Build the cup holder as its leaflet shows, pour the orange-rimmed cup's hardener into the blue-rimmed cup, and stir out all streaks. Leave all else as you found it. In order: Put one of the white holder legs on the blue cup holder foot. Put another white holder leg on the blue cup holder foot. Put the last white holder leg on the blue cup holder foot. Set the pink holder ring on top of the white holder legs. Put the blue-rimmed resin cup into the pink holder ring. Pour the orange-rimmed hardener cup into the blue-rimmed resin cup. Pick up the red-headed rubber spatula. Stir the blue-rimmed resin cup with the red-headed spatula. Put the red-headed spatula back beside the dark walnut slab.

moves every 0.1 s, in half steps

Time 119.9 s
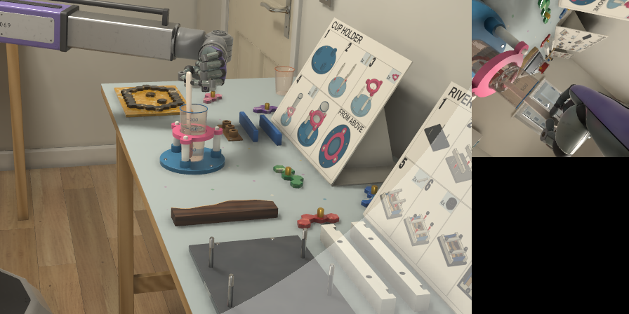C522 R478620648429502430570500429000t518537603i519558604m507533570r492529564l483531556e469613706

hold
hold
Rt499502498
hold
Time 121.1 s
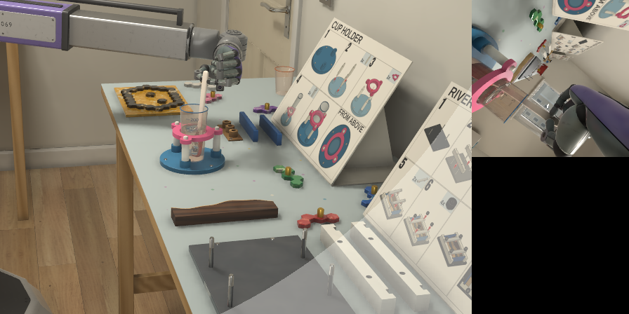C522 R486620653429502430570500429000t517537604i519558604m507533570r492529564l483531556e477613710

R451498510
R439498480
R452498453
R477498444
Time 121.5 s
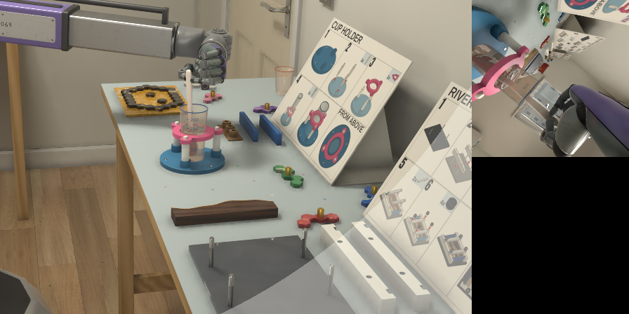C522 R477620651429502430570500429000t518537604i519558604m507533570r492529564l483531556e468613708

R515498460
R544498485
R556498520
R547498545
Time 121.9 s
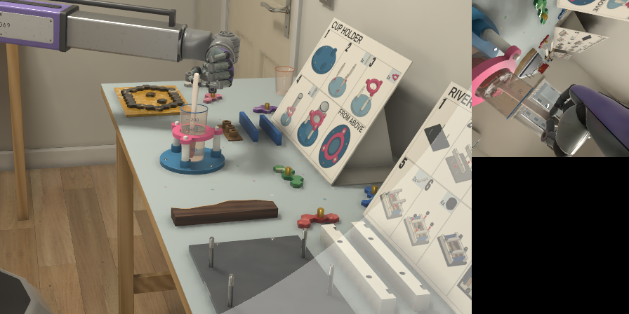C522 R482620646429502430570500429000t517537604i519558604m507533570r492529564l483531556e474613705

R515498553
R481498542
R451498510
R439498480
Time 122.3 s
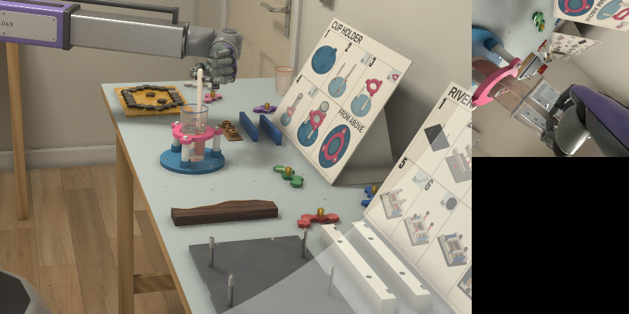C522 R482620655429502430570500429000t518537604i519558604m507533570r492529564l483531556e473613712

R450498454
R477498444
R516498457t499502498i501494496
R544498485
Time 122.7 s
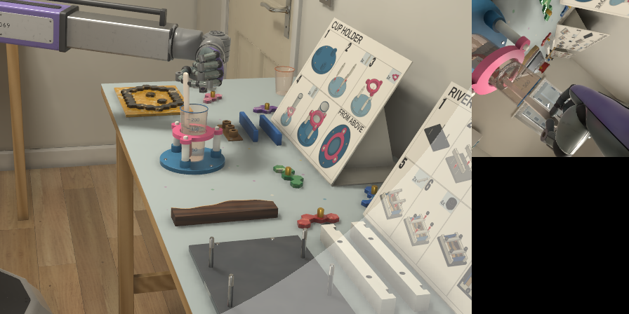C522 R478620646429502430570500429000t517537604i519558604m507533570r492529564l483531556e469613704

R555498523
R548498547
R517498552
R481498542
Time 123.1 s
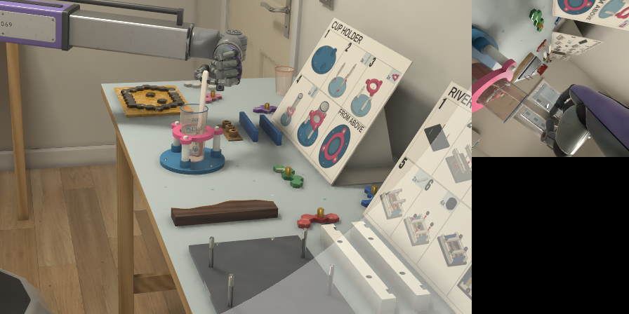C522 R486620651429502430570500429000t517537604i519558604m507533570r492529564l483531556e477613710

R451498510
R439498480
R452498453
R477498444
